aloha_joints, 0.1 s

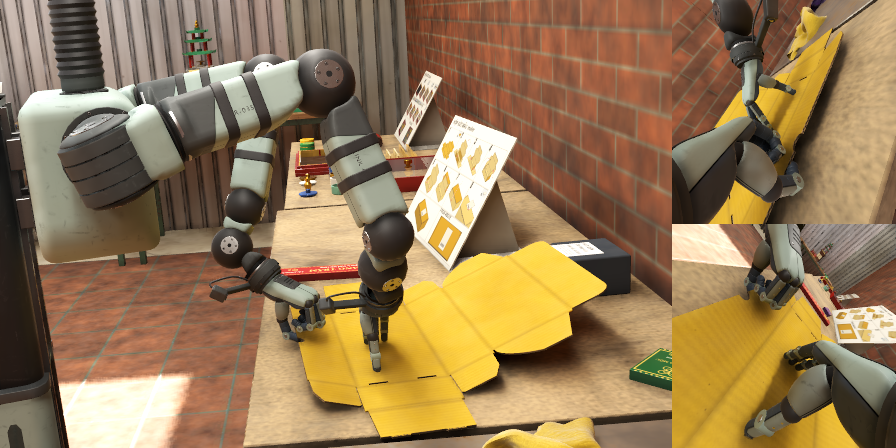R joints 109 -7 -19 103 -58 5 -73, 431 -113 12, 1 4 -100, 23 97 4, 81, tips 13 -13 102, 18 89 104, 4 89 105, -11 90 102. L joints 106 -10 25 127 -2 65 -32, 348 -22 12, 17 -12 -98, -77 61 -21, 0, tips 14 -23 92, 17 -28 64, 5 -36 62, -9 -34 56. Torso joints 743. Base. Camera 56 -1273 537, 26 93 -25, 95 -29 -7
[1.848, -0.176, 0.439, 2.222, -0.036, 1.140, -0.563, 0.00, 0.014, -0.023, 0.092, 0.017, -0.028, 0.064, 0.005, -0.036, 0.062, -0.009, -0.034, 0.056, 1.899, -0.123, -0.334, 1.797, -1.014, 0.087, -1.280, 1.00, 0.013, -0.013, 0.102, 0.018, 0.089, 0.104, 0.004, 0.089, 0.105, -0.011, 0.090, 0.102, 0.743, 0.000, 0.000, 0.000]

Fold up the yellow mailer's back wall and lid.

[1.886, -0.134, 0.495, 2.243, 0.047, 1.103, -0.527, 0.00, 0.014, -0.024, 0.090, 0.017, -0.028, 0.064, 0.005, -0.036, 0.062, -0.009, -0.034, 0.056, 1.854, -0.112, -0.330, 1.758, -0.999, 0.087, -1.278, 1.00, 0.012, -0.009, 0.103, 0.018, 0.089, 0.104, 0.004, 0.089, 0.106, -0.011, 0.090, 0.102, 0.742, 0.000, 0.000, 0.000]
